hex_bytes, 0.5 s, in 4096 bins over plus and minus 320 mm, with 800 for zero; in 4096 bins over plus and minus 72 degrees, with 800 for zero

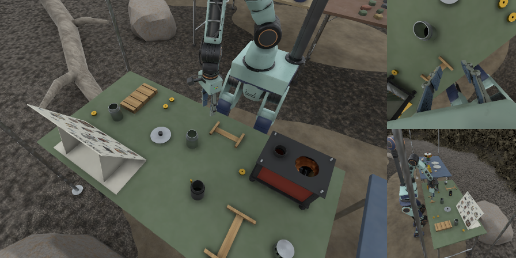R 69 723 674, 2 100 -1, -47 2 88, 59. Base. Camera 866, 0 80 60, 100 0 0

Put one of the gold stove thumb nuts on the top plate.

920B148DA80680591C91B800800800
